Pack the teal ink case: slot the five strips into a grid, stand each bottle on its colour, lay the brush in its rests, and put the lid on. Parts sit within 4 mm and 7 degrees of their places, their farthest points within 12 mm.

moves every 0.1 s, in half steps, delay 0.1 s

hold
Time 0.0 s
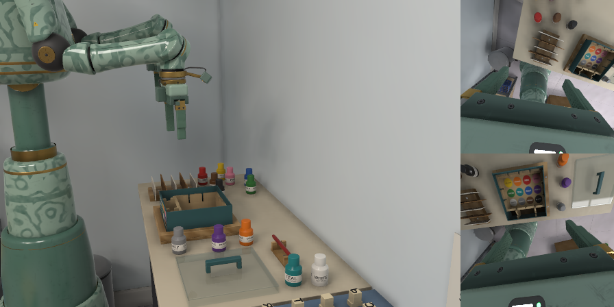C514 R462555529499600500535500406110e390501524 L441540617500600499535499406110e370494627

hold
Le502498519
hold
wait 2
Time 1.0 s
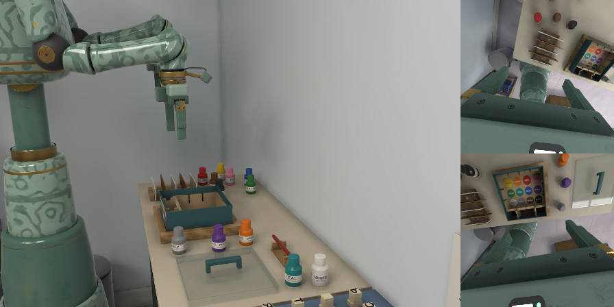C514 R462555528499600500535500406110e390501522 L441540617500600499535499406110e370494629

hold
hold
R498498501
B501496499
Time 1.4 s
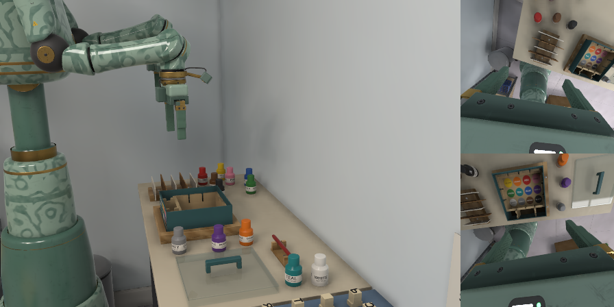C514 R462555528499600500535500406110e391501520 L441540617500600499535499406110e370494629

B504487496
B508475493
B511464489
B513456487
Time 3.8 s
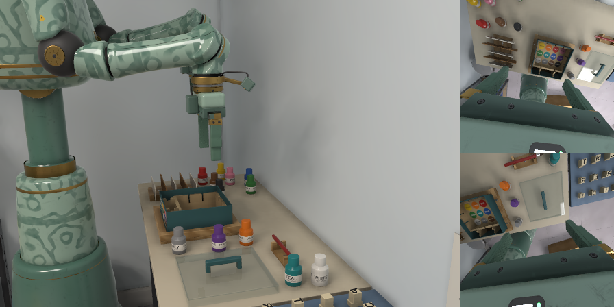C514 R486556476499600500525500403110e415501475 L475540565500600499525499403110e405494585

R498524501e502528499 L500524503e500528500
R500536500e500540500 L498536501e500540500
R500546500e500542503 L500546500e501542502
R500552500e501542504 L499552498e500542503
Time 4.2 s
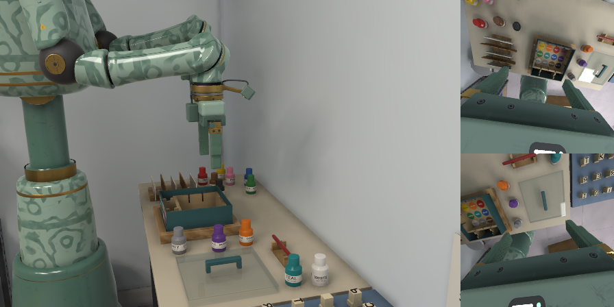C514 R486562476499600500525500403110e415509475 L475546566500600499525499403110e405502585

R500548500e500542503 L500546500e500542503
R500542500e500542500 L500544500e500542500
R500540500e500542500 L498542501e500542500
R499538498e500542500 L498538501e500542500
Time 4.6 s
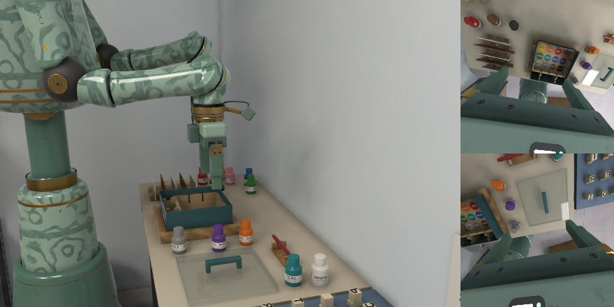C514 R486574476499600500525500403110e415518476 L475558566500600499525499403110e405511585

R499538498e500542500 L500538500e500542500
R498542501e500542500 L500542500e500542500
R498542501e500542500 L499542498e500542500
R500538500e500540500 L500538500e500542500
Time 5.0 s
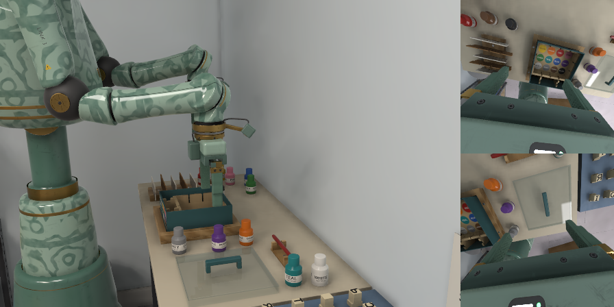C514 R486582476499600500525500403110e415527476 L475566566500600499525499403110e405520585

R500540500e500542500 L500540500e500542500
R500542500e500542500 L500542500e500542500
R500538500e500540500 L500538500e500542500
R499534498e500542497 L498532501e500542497
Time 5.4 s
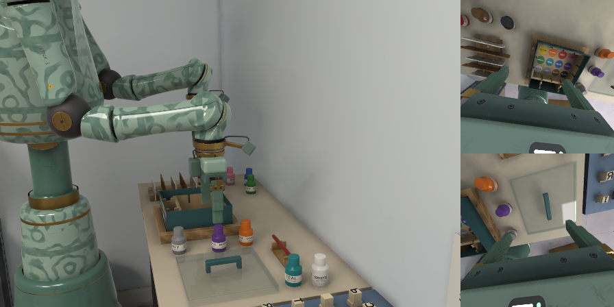C514 R486591476499600500525500403110e415536476 L475575566500600499525499403110e405529585

R500524500e500540493 L498524501e501540494
R498512501e501524494 L499514498e500524497
hold
hold
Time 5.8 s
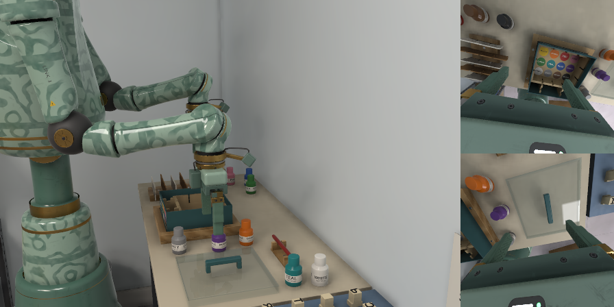C514 R486595476499600500525500403110e415542475 L475580565500600499525499403110e405535585

hold
hold
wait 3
R499500498
R499502496497498500500
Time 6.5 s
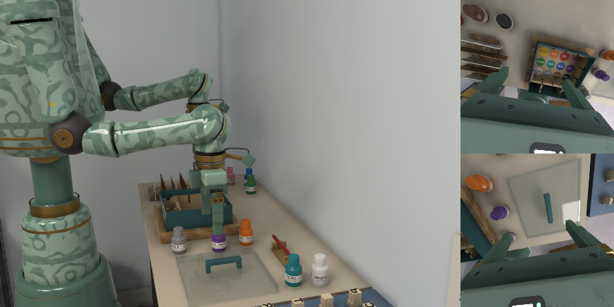C514 R486595476499600500525500403110e415542475 L475580565500600499525499403110e405535585

R500504490493492500500
R498506484488486504500e504500499
R497506477482482506500e508500501
R500506470478478507500e509498498
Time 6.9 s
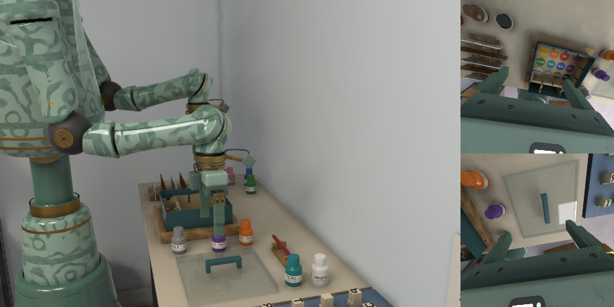C514 R486596473497600493533494406110e416542474 L475580565500600499525499403110e405535585

R501506462473472508500e509498496
R501502454468466511500e509498496
R500500447462462516500e511498494
R504494442456458518500e512498493
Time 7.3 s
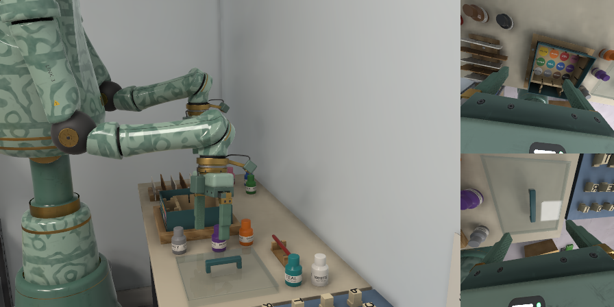C514 R486597464494595471555478419110e418541473 L475580565500600499525499403110e405535585

R507484437454454522500e512496493
R512474433449450529500e515496494
R516462432443448534500e517496492
R520450434438448537500e516496491
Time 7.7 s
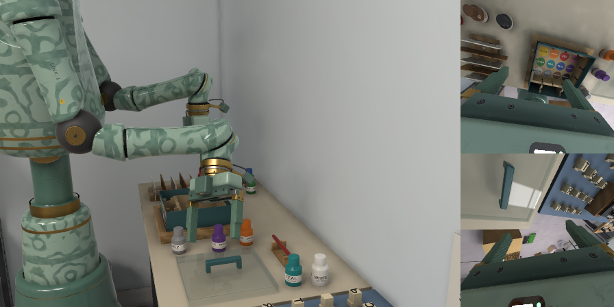C514 R488593450494577436584469455110e421541472 L475580566500600499525499403110e405535585

R528436438433448544500 L500498500
R536422448426450548500
R543410460422454552500
R547398476415458557500e522492489
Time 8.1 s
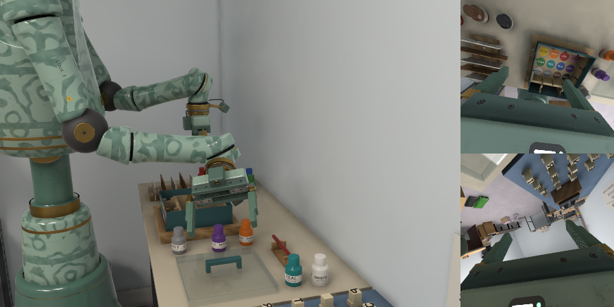C514 R495578437506534406600491504110e426539470 L475580566500600499525499403110e405535585

R550390497408464560500e524492485
R553388520399472559500e524492485
R553390543394480555500e522492486
R549398568389488552500e522490486
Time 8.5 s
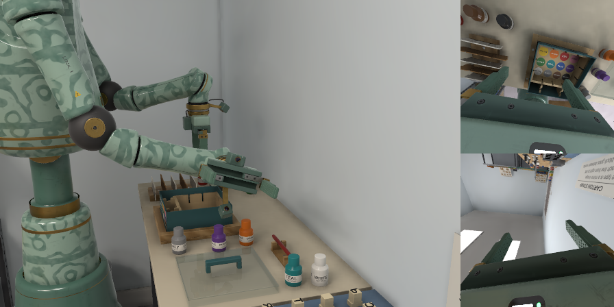C514 R507555439529473408588545514110e430537467 L475580566500600499525499403110e405535585

R542410591383494544500e522488486
R534424615379498532500e522488483
R527440638376496519500e525486481
R515458655377488503500e529484475
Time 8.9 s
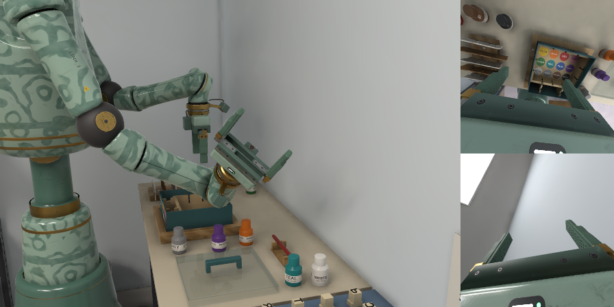C514 R516536460548422459571562465110e436535463 L475580566500600499525499403110e405535585

R499480664380478488500e532480473
R478512660382472477500
R459548647381466470500
R444582621385466464500
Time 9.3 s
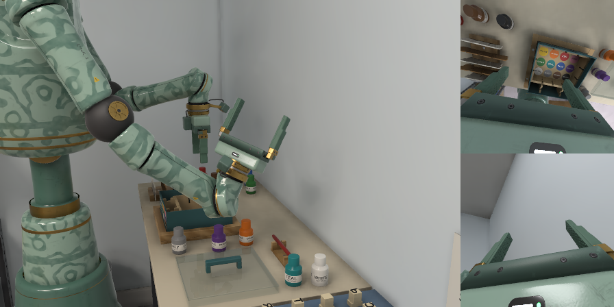C514 R514535495538418543582508443110e443530458 L475580566500600499525499403110e405535585

R435608590386468453500
R435624560389470434500
R443628531399468411500
R458624504412462391500
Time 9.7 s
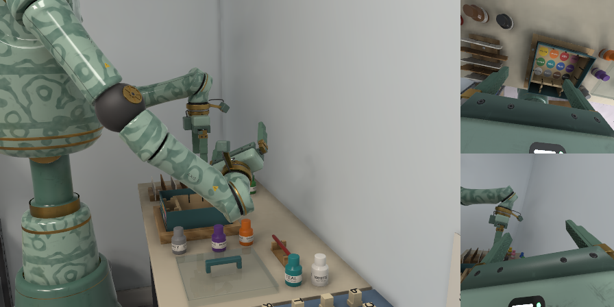C514 R501559513498474596578439485110e451523453 L475580565500600499525499403110e405535585

R481612479428452382500
R502598456440442382500
R520584434448436389500
R535568421457432400500
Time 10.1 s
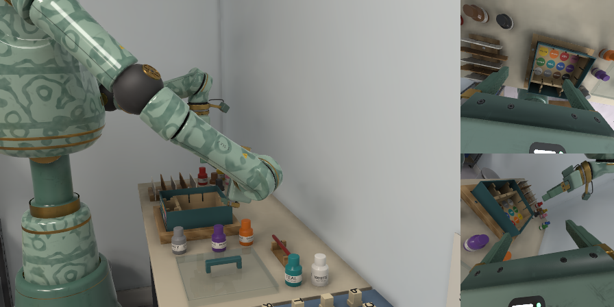C514 R498583506468541585497410543110e459515452 L475580566500600499525499403110e405535585

R546552412461428412500e523470497
R557536406461426422500e520472497
R564522409464428432500
R565508413466430443500
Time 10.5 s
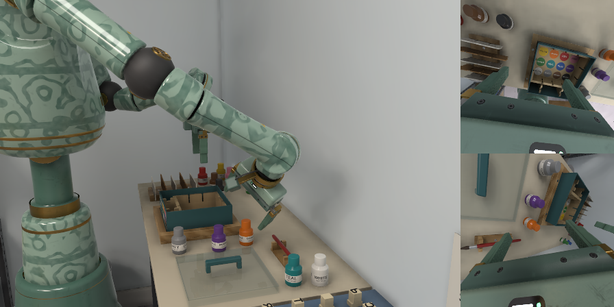C514 R509593486472583549423451540110e464508451 L475580565500600499525499403110e405535585

R562498420469434453500
R560492427470440460500
R554486436473448468500
R548484448476454475500
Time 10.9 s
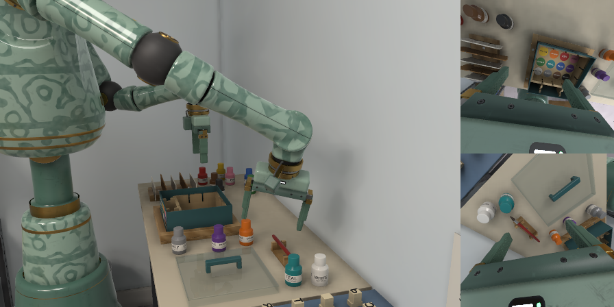C514 R522593469488598517401487503110e467502450 L475580566500600499525499403110e405535585

R541484459480464480500
R530486470485472486500
R521488479488480491500
R512494489494490495500
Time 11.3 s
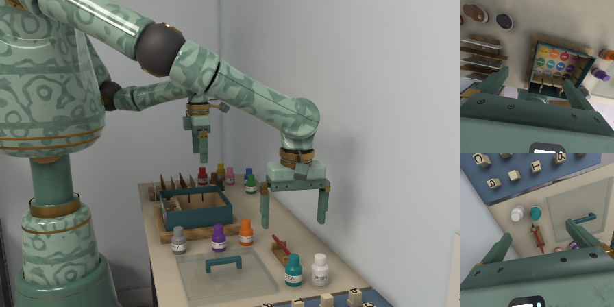C514 R531590460498600502403499477110e469500450 L475580566500600499525499403110e405535585

hold
R499498498
hold
hold
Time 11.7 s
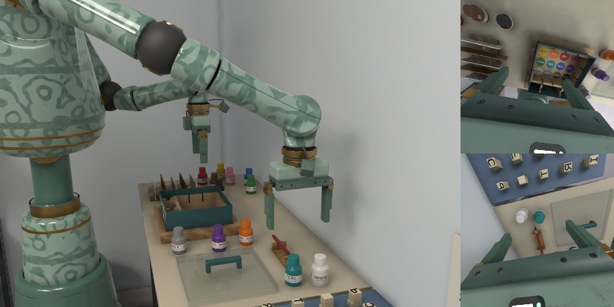C514 R532589459500600500403500475110e469499450 L475580566500600499525499403110e405535585

hold
L501500504502504499500
L501502514502514496500
L502504526502526493500
L499508538504540492500e490502560
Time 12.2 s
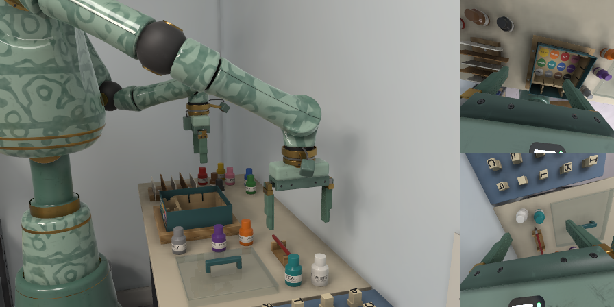C514 R532589459500600500403500475110e469499450 L475580567502600500518500402110e404535589

L495512549507554490500e486498584
L487516555508564491500e480492596
L473520561508572494500e476484604
L460524566509580498500e469476611
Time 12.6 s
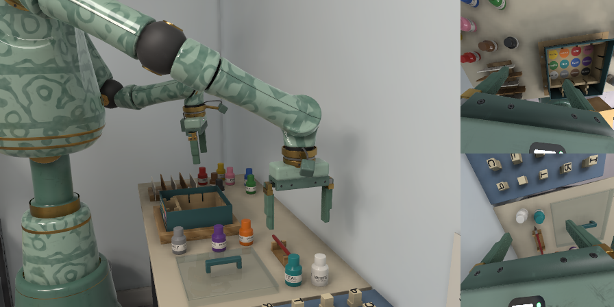C514 R532589459500600500403500475110e469499450 L473583578510599503475506403110e400533609

L445528567510580503500e465468609
L431530568508578507500e461458605
L420528566503574510500e459452599
L416524561501566512500e459450584
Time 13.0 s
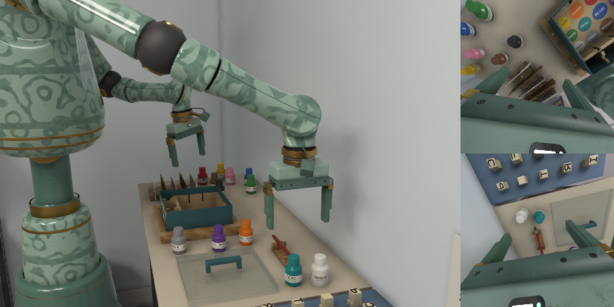C514 R532589459500600500403500475110e469499450 L460590593510599503425510435110e392525632

R500500500 L417520556500558513500e462452572
L427514546500544513500e468456554
L443508534498530511500e476466538
L466504521498518507500e485478524
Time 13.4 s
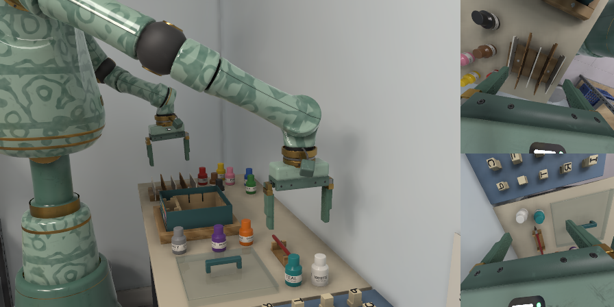C514 R532589459500600500403500475110e469499450 L442594605501600501404502471110e385516644

L483502511500508503500
hold
hold
hold
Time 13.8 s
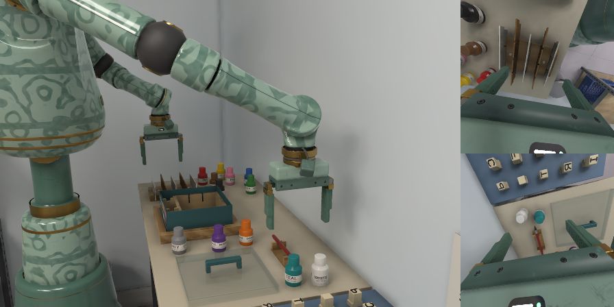C514 R532589459500600500403500475110e469500450 L440594606500600500403500474110e384514646

hold
R500498500e497506492
Re497508482 L500498500e501506504
R499498498e497508477 Le500510507
Re499508476 Le500512507
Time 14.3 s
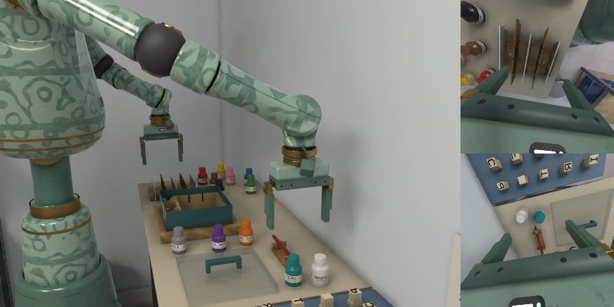C514 R532589459500600500403500475110e468501447 L440594606500600500403500474110e384516646

Re501510474 Le502514509
R498498501e499512473 L500498500e503516510
Re500514470 Le501518512
Re501514472 Le501522512
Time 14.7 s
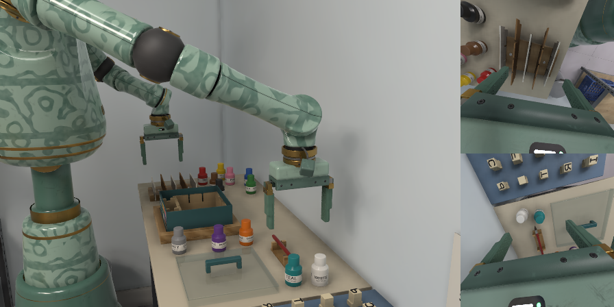C514 R532589459500600500403500475110e468504441 L440594606500600500403500474110e384519649

Re501516472 Le502522513
Re501518474 L500498500e505524514
Re501518474 Le505524514
Re502518476 Le505524514
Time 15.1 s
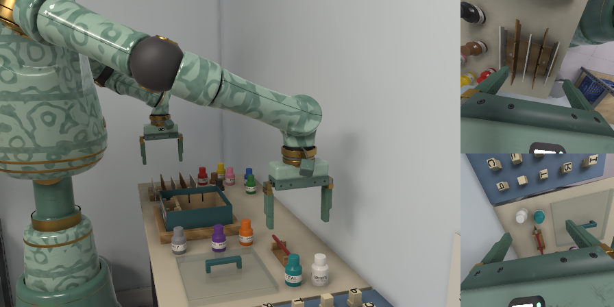C514 R532589459500600500403500475110e468508435 L440594606500600500403500474110e385524652

Re500520477 Le507524512
R497498500e500520480 L500498500e507524512
Re501520482 Le507524512
Re502520483 Le508524511
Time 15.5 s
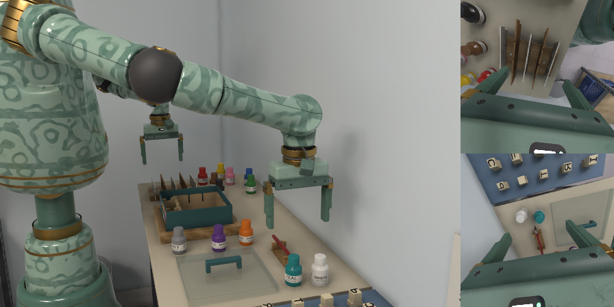C514 R532589460500600500403500475110e469512431 L440594606500600500403500474110e386530654

R499500498e501522484 L500500500e508524511
Re502522486 Le508522511
Re503520488 Le508520511
R500500500e503516490 Le507518510
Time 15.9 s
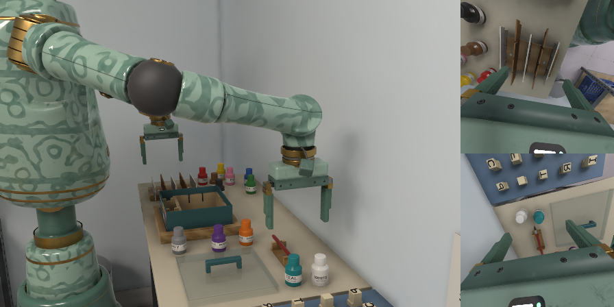C514 R532589459500600500403500475110e469516427 L440594606500600500403500474110e388535657

Re502514493 L500502500e508516507
Re502512496 Le506512505
Re502510496 Le504510505
R500502500
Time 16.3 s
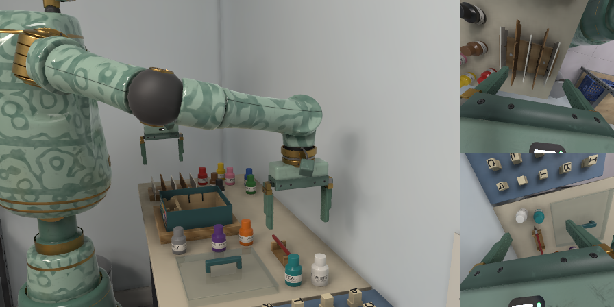C514 R532589459500600500403500475110e469519426 L440594606500600501403500474110e389537658

Re502506499 Le502506503
hold
hold
hold
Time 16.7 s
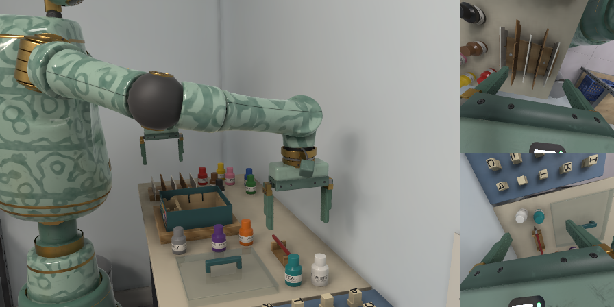C514 R532589459500600500403500475110e469520425 L440594606500600500403500474110e390538659

R497500500
hold
R499502498500500500460 L499504498498500501460
R496508498498500501460 L496516495497502500460
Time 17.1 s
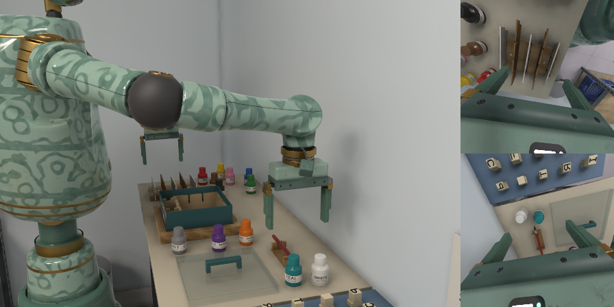C514 R532589459500600500403500475105e469520425 L440594606500600500403500474099e390538658

R495518496498500501460 L498530494497502500460
R495536496498500501468 L498536497498500501460
R499548498 L499534498500500500460
R500540500 L499522498500500500486
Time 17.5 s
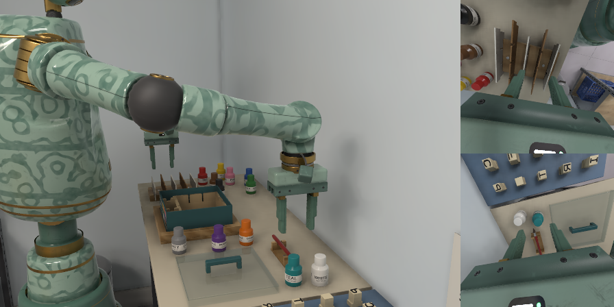C514 R531595459499600499403499475042e469523427 L439600605499600499403499475025e388541657

R500526500
hold
R497502500
hold
